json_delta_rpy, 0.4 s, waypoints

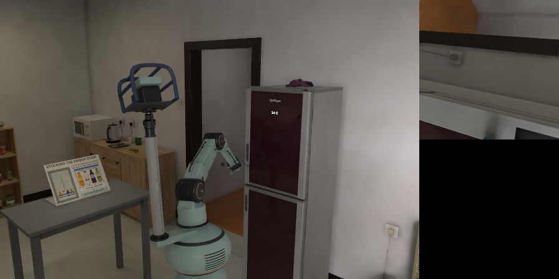R 462 -682 1036, 70 -64 -31, -13 -55 82, 142, tips 0 -82 147, 71 41 147, -70 40 147. Base. Camera -1460 849 1761, 81 -55 -21, -56 -83 0

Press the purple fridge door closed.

{"arm": {"position": {"x": -2.9, "y": 4.0, "z": 0.4}, "rotation": {"roll": 0.0, "pitch": 0.0, "yaw": 0.3}, "thumb": {"thumb_x": 0.0, "thumb_y": -1.1, "thumb_z": -0.4}, "index": {"index_x": -0.5, "index_y": -0.9, "index_z": 0.5}, "middle": {"middle_x": -0.5, "middle_y": 0.7, "middle_z": -0.1}}, "base": {"forward": 0.5, "left": 0.3, "turn_left": 0.0}}
